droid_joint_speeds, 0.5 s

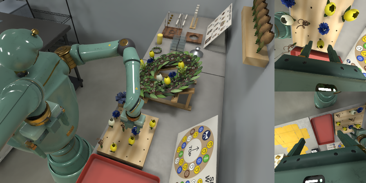R joints 132 42 -80 117 -99 135 -147, 308 -165 432, 0 0 -100, 0 100 0, 110. L joints 110 24 -116 97 128 -84 1, 462 107 142, -6 0 -100, 100 1 -6, 51. Torso joints 365. Base. Camera 662 -338 971, -24 62 -75, 94 35 -1

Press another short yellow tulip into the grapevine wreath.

[0.00, 0.00, 0.00, 0.00, 0.00, 0.00, 0.00, 0.00, -0.25, -0.18, -0.02, -0.21, -0.18, 0.13, -0.02, 0.54, 0.000, 0.000, 0.000, 0.000]
